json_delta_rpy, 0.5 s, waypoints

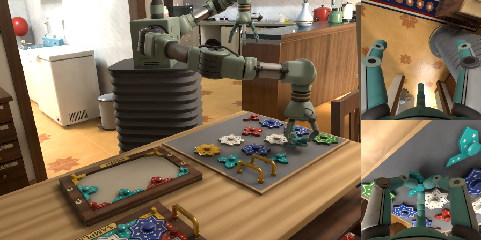R 594 -454 39, 0 0 -100, -96 27 0, 15, tips 0 -16 132, 12 7 131, -14 9 132. L 421 243 298, 0 0 -100, 0 -100 0, 142, tips 0 82 147, 71 -41 147, -71 -41 147. Base. Camera 395 -1505 507, -18 92 -34, 98 17 -6

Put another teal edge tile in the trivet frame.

{"right": {"position": {"x": -200.9, "y": -53.4, "z": 24.5}, "rotation": {"roll": 0.3, "pitch": 0.0, "yaw": -2.8}, "grip": 0.00, "thumb": {"thumb_x": 0.0, "thumb_y": 4.9, "thumb_z": -2.6}, "index": {"index_x": -5.0, "index_y": -4.0, "index_z": -3.0}, "middle": {"middle_x": 7.0, "middle_y": -6.0, "middle_z": -5.0}}, "left": {"position": {"x": -1.1, "y": -0.6, "z": 0.6}}, "base": {"forward": 0.1, "left": 0.1, "turn_left": 0.0}}
